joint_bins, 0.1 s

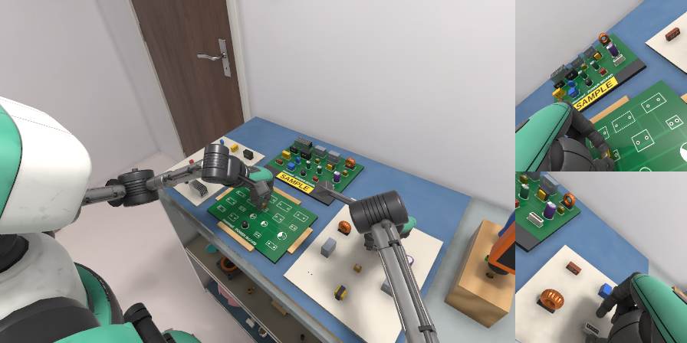R joints 91 66 -72 109 60 -68 45, 602 -268 52, 0 -1 -100, 100 1 0, 12, tips 15 28 125, 15 66 126, 6 44 74, -10 40 66, -22 39 60. L joints 70 16 -55 112 22 -108 63, 531 -3 50, 0 0 -100, -100 -6 0, 0, tips 15 -35 125, 17 -55 126, 6 -45 65, -10 -43 58, -22 -41 52. Torso joints 127. Base. Camera 219 -349 551, 51 57 -64, 69 -72 -10

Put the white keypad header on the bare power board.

127 128 128 128 127 129 129 14 128 129 128 128 126 128 128 128 128 128 128 128 128 128 128 127 128 128 127 127 128 129 0 128 128 128 128 128 128 128 128 128 128 128 128 128 128 128 128 128 128 128
